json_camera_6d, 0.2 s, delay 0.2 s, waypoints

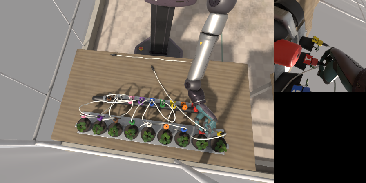R 307 196 745, -32 95 1, 90 31 -32, 0, tips 14 38 104, 18 58 107, 6 45 62, -10 43 56, -22 42 51. Base. Camera 909, -7 -31 -95
{"arm": {"position": [0.307, 0.196, 0.745], "rotation": [0.309, 0.093, 0.947, 0.896, 0.306, -0.323], "gripper": 0.000, "thumb": [0.014, 0.038, 0.104], "index": [0.018, 0.058, 0.107], "middle": [0.006, 0.045, 0.062], "ring": [-0.010, 0.043, 0.056], "little": [-0.022, 0.042, 0.051]}, "base": [0.000, 0.000, 0.000]}

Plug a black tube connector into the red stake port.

{"arm": {"position": [0.306, 0.199, 0.759], "rotation": [0.267, 0.047, 0.962, 0.949, 0.162, -0.271], "gripper": 0.001, "thumb": [0.023, 0.064, 0.084], "index": [0.026, 0.030, 0.084], "middle": [0.006, 0.045, 0.062], "ring": [-0.010, 0.043, 0.055], "little": [-0.022, 0.042, 0.051]}, "base": [0.000, 0.000, -0.001]}
